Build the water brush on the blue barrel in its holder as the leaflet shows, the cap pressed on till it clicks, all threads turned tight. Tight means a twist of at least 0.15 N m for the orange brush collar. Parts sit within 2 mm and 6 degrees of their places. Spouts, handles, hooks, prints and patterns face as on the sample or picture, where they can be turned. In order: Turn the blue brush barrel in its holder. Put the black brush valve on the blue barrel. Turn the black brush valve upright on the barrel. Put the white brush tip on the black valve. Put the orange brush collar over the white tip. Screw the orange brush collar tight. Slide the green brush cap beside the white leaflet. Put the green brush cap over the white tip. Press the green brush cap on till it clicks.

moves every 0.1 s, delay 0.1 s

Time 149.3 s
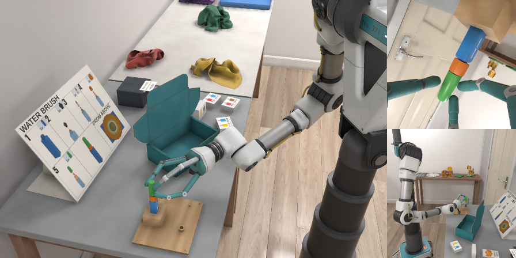C536 R470687438425502434566495425034t500472700i518513698m483512698e605665522

Rt500502500i505501501m494501501
R500497500m497500501
R500492500
R500485499
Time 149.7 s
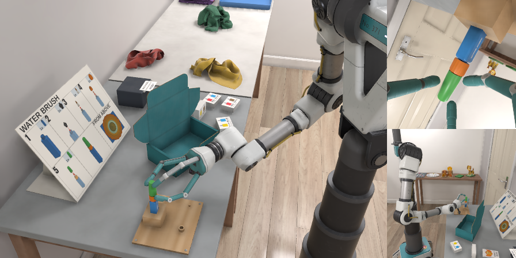C536 R470686438425502434566495425040t500474700i522514699m477513699e605665522

R501478499
R503475497
R507477493
R510483489
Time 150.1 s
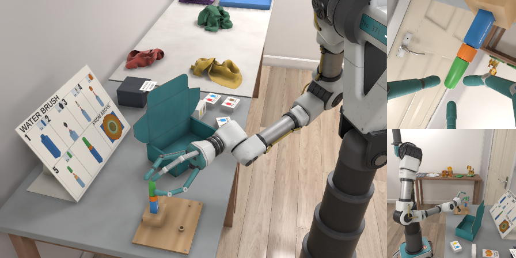C536 R471679437425502434566495425040t500474700i522514699m477513700e605664525

R512490488
R510497489
R507503493
R503507496
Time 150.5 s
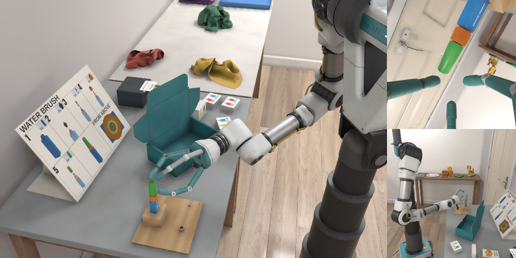C536 R474678434425502434565495425040t500474700i522514699m477513700e608664523

R501509499
R501508499
R501506499
R501504499
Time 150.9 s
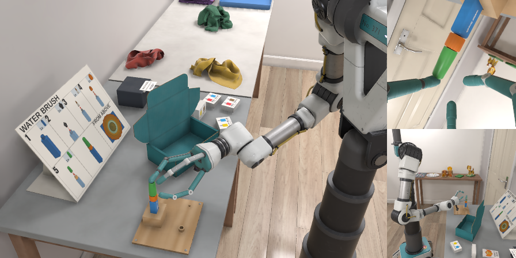C536 R474680434425502434566495425040t500474700i522514699m477513700e608664521

Rt500499500
hold
hold
R500502500
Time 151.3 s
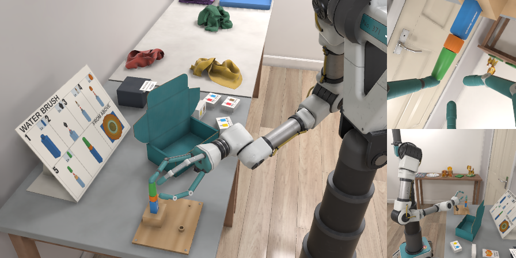C536 R474680434425502434566495425040t500473699i522514699m477513700e608664521

R500503501
R500505502
R500507502
R500509502
R500511502
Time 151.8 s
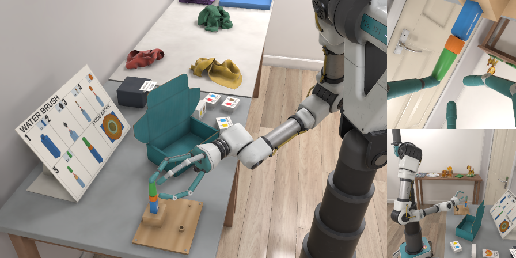C536 R474681434425501434566496425040t500474699i522514699m477513700e608664521

R499511502
R500512502
R500509501500500497500
R500506500t500497501
